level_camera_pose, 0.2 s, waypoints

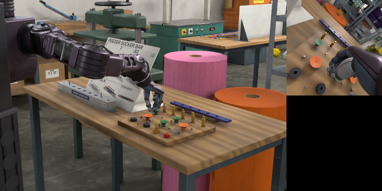R 34 469 1494, -3 100 -3, 82 4 57, 8, tips 13 30 105, 20 51 105, 6 49 105, -8 35 48, -18 35 43. Base. Camera 550, 0 27 96, 100 0 0
R509617624497600497582504557008t500500500i500500500m500500500r500500500l500500500 B500500500

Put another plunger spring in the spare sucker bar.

R501616636495600494578508562000t501509497i499496499m500496498r500499500
